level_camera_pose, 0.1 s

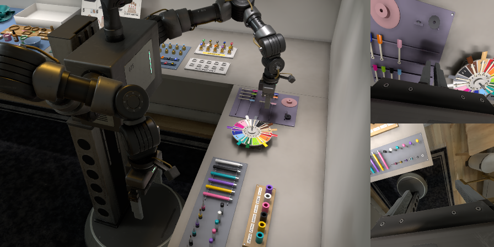R -120 738 612, 0 100 0, -34 0 -94, 110. L 325 952 1282, 0 100 -1, -31 -1 -95, 10. Base. Camera 1023, -2 63 77, 100 3 0
R470685403500600500466500406110 L581738571500600499469499405010 B500500500

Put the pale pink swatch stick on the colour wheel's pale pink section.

L585743586500600500469500405010
